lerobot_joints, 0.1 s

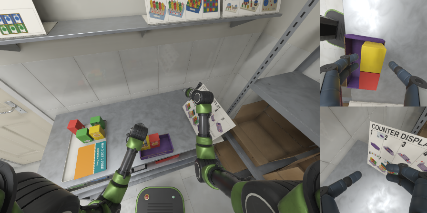R joints 0 17 110 17 -69 116, 694 -235 1153, 57 -31 -76, -59 -80 -12, 48, tips 0 -33 130, 12 32 131, -12 33 131. L joints -21 -7 119 -22 -78 -144, 455 118 983, 1 -4 -100, 96 29 0, 69, tips 0 44 145, 12 -43 147, -12 -42 147. Torso joints 747. Base. Head 0 50. Camera 110 0 1748, 64 0 -77, 0 -100 0
{"right_j1.pos": 0.1, "right_j2.pos": 16.7, "right_j3.pos": 109.9, "right_j4.pos": 17.3, "right_j5.pos": -69.1, "right_j6.pos": 115.9, "right_grip.pos": 38, "right_thumb_x.pos": 0.0, "right_thumb_y.pos": -33.0, "right_thumb_z.pos": 129.8, "right_index_x.pos": 11.5, "right_index_y.pos": 32.0, "right_index_z.pos": 130.7, "right_middle_x.pos": -11.5, "right_middle_y.pos": 32.6, "right_middle_z.pos": 130.7, "left_j1.pos": -20.8, "left_j2.pos": -7.1, "left_j3.pos": 119.2, "left_j4.pos": -22.2, "left_j5.pos": -78.1, "left_j6.pos": -143.8, "left_grip.pos": 55, "left_thumb_x.pos": 0.0, "left_thumb_y.pos": 43.6, "left_thumb_z.pos": 145.4, "left_index_x.pos": 11.5, "left_index_y.pos": -42.6, "left_index_z.pos": 146.9, "left_middle_x.pos": -11.5, "left_middle_y.pos": -41.9, "left_middle_z.pos": 146.9, "t1.pos": 747.4, "forward.pos": 0.0, "left.pos": 0.0, "turn_left.pos": 0.0, "pan.pos": 0.0, "tilt.pos": 50.4}

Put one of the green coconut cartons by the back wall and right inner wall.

{"right_j1.pos": 0.1, "right_j2.pos": 16.7, "right_j3.pos": 110.0, "right_j4.pos": 17.3, "right_j5.pos": -69.2, "right_j6.pos": 115.9, "right_grip.pos": 38, "right_thumb_x.pos": 0.0, "right_thumb_y.pos": -33.7, "right_thumb_z.pos": 129.4, "right_index_x.pos": 11.5, "right_index_y.pos": 32.0, "right_index_z.pos": 130.6, "right_middle_x.pos": -11.5, "right_middle_y.pos": 32.3, "right_middle_z.pos": 130.6, "left_j1.pos": -14.1, "left_j2.pos": -8.5, "left_j3.pos": 124.1, "left_j4.pos": -22.0, "left_j5.pos": -80.2, "left_j6.pos": -127.8, "left_grip.pos": 55, "left_thumb_x.pos": 0.0, "left_thumb_y.pos": 44.3, "left_thumb_z.pos": 145.4, "left_index_x.pos": 11.5, "left_index_y.pos": -43.1, "left_index_z.pos": 146.9, "left_middle_x.pos": -11.5, "left_middle_y.pos": -41.9, "left_middle_z.pos": 146.9, "t1.pos": 747.3, "forward.pos": 0.1, "left.pos": 0.1, "turn_left.pos": 0.0, "pan.pos": -0.1, "tilt.pos": 50.4}
